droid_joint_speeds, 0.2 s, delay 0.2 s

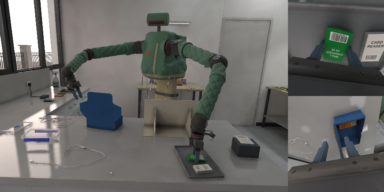R joints 81 31 -97 72 110 -71 -79, 903 -106 238, -19 36 -91, -91 -42 2, 46. L joints 69 64 -108 61 101 -53 -60, 722 791 19, -1 0 -100, 81 58 -1, 58. Torso joints 907. Base. Camera 1652 1192 590, -74 -63 -23, -65 76 2

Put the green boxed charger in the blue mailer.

[0.00, 0.01, 0.00, 0.01, 0.00, 0.00, 0.00, 0.58, 0.22, 0.19, 0.02, 0.44, -0.30, -0.12, 0.47, 0.50, 0.000, 0.000, 0.000, 0.00]
